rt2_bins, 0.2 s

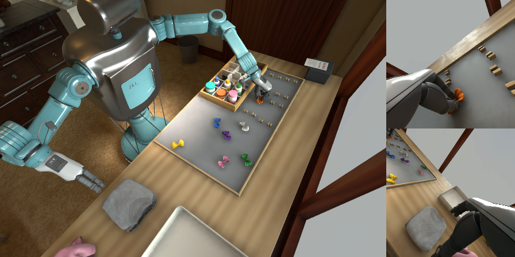R 417 -458 212, 0 0 -100, 99 17 0, 96, tips 15 -12 123, 21 106 124, 4 106 125. L 684 351 24, 0 0 -100, -96 -26 0, 0, tips 15 -35 125, 16 -56 127, 6 -43 74. Base. Camera 850 -415 763, -39 45 -81, 81 58 -7

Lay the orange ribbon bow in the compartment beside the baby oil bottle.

0 128 128 128 128 128 128 0 128 128 128 128 128 128 128 128 128 128 128 128 128 128 128 255 128 123 126 129 132 125 128 128 127 128 128 128
